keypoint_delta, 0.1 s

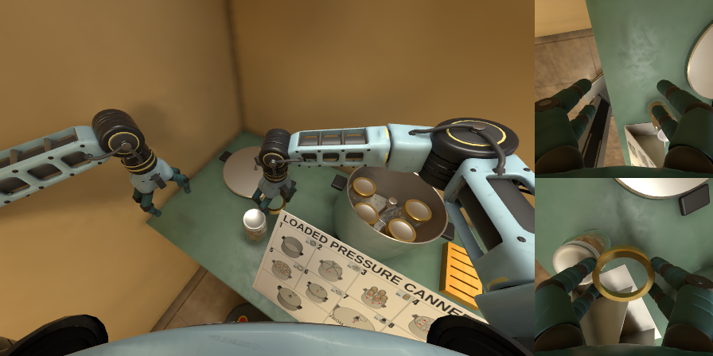R 21 517 300, 0 100 0, 83 -1 56, 61, tips 19 -39 131, 19 38 131, -19 38 131, -19 -38 131. L -267 454 276, 0 100 0, 65 0 76, 76, tips 18 47 131, 19 -46 131, -19 -46 131, -19 46 131. Base. Head 0 53. Camera 683, 0 80 60, 100 0 0

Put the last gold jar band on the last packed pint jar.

R464492477533499486466500510t499518497i500470493m500470493r500530493 L500500500503500504497500497t500500500i500500500m500500500r500501500 B500500500 E499500
